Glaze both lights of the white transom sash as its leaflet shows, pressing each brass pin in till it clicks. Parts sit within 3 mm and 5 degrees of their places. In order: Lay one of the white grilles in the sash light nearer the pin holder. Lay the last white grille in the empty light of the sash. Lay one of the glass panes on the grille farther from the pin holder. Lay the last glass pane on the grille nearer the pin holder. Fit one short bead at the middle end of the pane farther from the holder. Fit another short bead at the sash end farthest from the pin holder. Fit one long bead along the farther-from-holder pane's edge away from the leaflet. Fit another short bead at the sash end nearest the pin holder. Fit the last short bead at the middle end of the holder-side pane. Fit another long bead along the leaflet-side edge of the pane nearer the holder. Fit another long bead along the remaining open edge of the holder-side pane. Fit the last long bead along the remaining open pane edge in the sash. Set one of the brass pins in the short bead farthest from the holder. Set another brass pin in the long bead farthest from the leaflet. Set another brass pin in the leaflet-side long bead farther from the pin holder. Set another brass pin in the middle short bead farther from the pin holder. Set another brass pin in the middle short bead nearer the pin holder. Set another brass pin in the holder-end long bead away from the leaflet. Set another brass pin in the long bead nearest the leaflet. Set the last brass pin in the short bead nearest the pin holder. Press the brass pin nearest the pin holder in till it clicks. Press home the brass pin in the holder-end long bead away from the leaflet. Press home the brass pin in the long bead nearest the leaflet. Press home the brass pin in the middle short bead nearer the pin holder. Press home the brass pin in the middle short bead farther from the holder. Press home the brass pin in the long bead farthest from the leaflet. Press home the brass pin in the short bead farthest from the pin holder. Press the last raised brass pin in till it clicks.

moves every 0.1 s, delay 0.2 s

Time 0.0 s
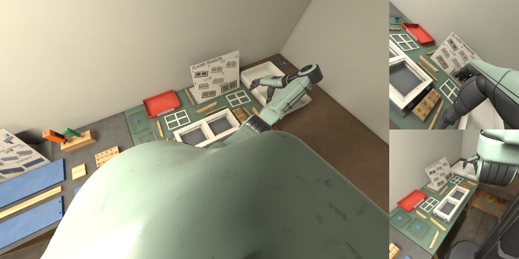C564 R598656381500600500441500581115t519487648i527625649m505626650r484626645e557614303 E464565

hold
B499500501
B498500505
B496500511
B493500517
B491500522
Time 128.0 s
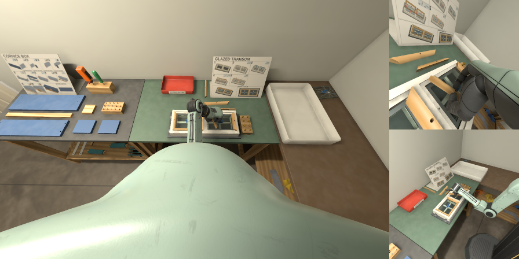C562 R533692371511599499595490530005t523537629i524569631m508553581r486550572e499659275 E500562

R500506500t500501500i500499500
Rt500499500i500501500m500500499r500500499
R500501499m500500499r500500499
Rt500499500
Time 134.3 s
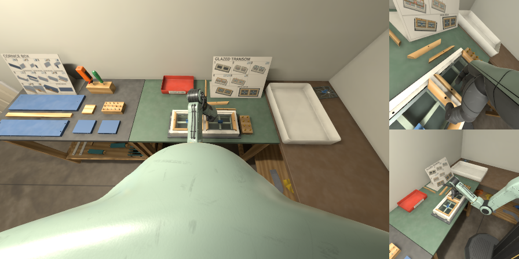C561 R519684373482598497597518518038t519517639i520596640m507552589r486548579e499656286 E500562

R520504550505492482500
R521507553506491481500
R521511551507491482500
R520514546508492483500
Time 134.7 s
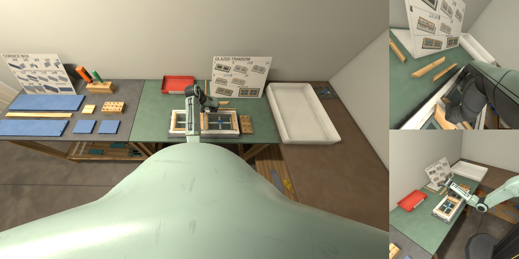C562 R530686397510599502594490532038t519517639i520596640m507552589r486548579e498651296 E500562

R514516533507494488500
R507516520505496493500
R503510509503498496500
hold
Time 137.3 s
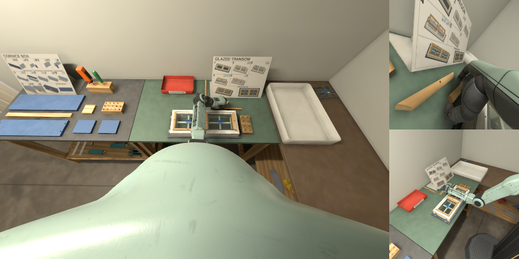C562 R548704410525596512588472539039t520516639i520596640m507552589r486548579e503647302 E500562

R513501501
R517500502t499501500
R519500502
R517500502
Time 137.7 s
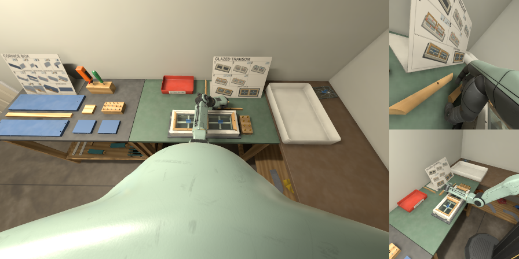C562 R554704410525596512588472540039t520516639i520596640m507552589r486548579e505647303 E500562

R514500502
R509500501
hold
hold
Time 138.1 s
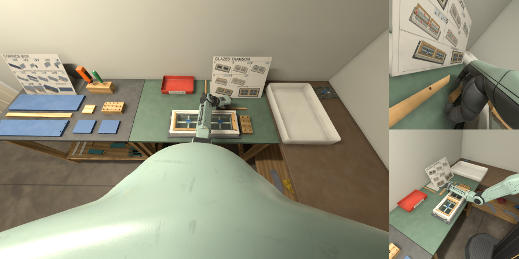C562 R559704411525596512588472540038t520517639i520596640m507552589r486548579e507646304 E500562

hold
R501500499
R503500499t500499499
R508500500t500499500
R513500501
R517500502
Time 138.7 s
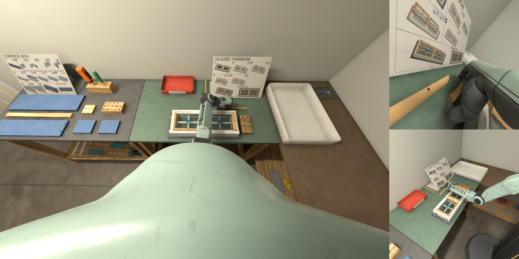C562 R560704411525596512588472540039t519517638i520596640m507552589r486548579e508646304 E500562

R518500502
R517500502t500501500
R514499501
R508499501
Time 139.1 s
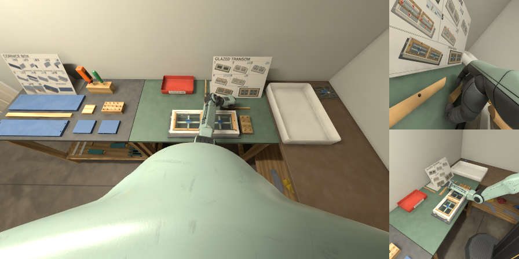C562 R568704411525596512588472539039t519516639i520596640m507552589r486548579e511644306 E500562

R503500500
hold
hold
R500491500t501501497i501498497
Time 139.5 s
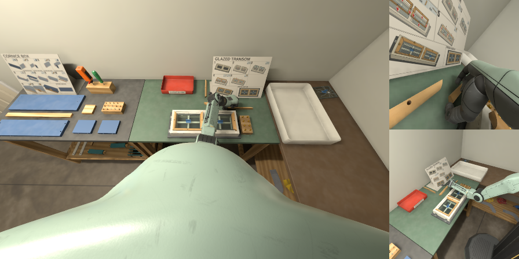C562 R571704412525596512588472540038t520517639i520596640m507552589r486548579e513644306 E500562

R499481500t502505491i502495491
R496477501499495501500t502508491i502492491
R493479502498489503500t502510494i502491495
R489483505497482505500t501510498i501490499
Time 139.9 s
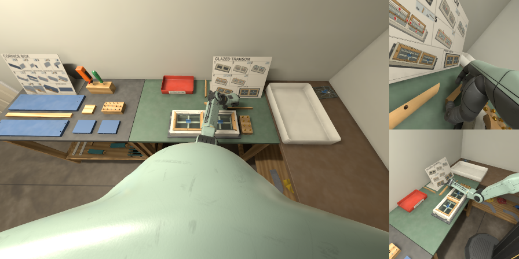C562 R570698412524596512586473542030t521522631i522590632m507552589r486548579e512645304 E500562

R485488507496477506500t501503498i501496498m500500499r500500499
R483491507495474505500t499494501i500499500m501500500r500500501
R482492508495472505500t500496500i500498500
R482494509495472505500t500501500i500498501m500500501r500500501
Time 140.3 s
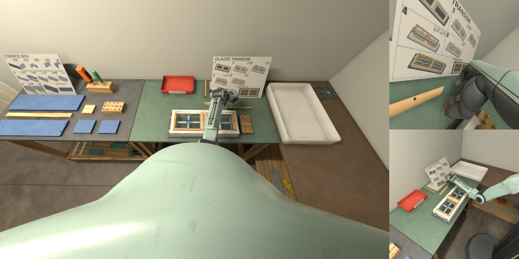C562 R563692414513598512570482569021t522528629i523583630m508552589r486548579e514647301 E500562

R482496509494472505500t500505499
R482498509493472504500t500505500
R481499509493473504500t501504499i501495498m500500499r500500499
R481500509493474503500t501510496i502489495m500500496r500500496
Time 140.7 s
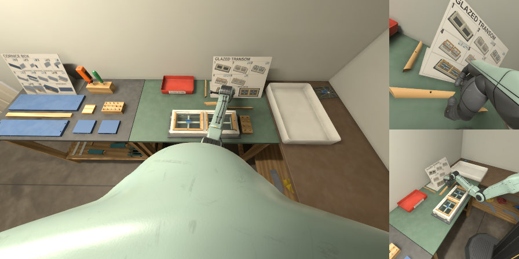C562 R554690418503600505531495595017t522530629i523581631m508552590r486548580e518644304 E500562

R483501508493475502500t500501500i500501500m500501500r501500500
R487503506495481502500m500500502r500500501
R492504504497488501500
R496503501498494501500m500500501
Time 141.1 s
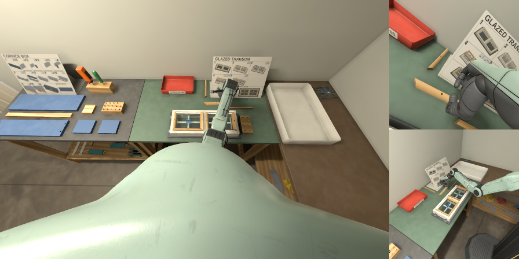C562 R547691421501600497501503600013t522533628i523579630m508553589r487548579e522637312 E500562

hold
R500501500
R500501500500500500500
hold
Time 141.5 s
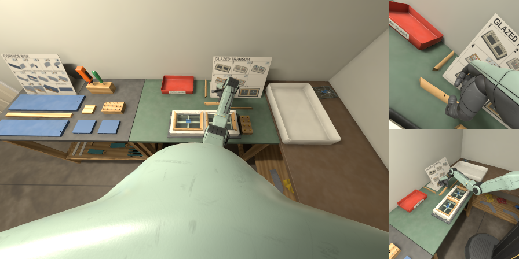C562 R546692421500600495495505600016t522532629i523581630m508553590r486548580e523635314 E500562

R500504500e500504500
R500512500e500511500
R500516500e500516500
R500514500e500515500
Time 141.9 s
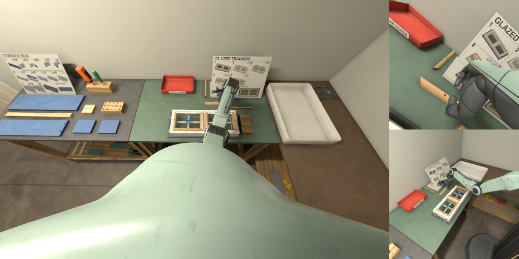C562 R546692421500600495495505600016t522532629i523581630m508553590r486548580e523635314 E500562

Re500508500
hold
hold
hold
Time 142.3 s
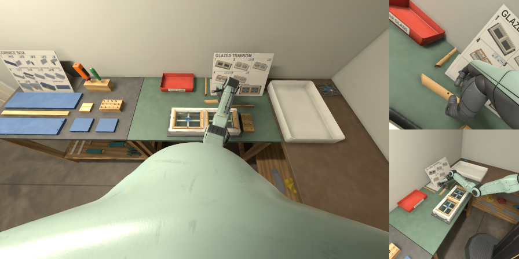C562 R546691421500600495495505600016t522532629i523581630m508553590r486548580e523635313 E500562

hold
R500496501
R499493501
R499498500
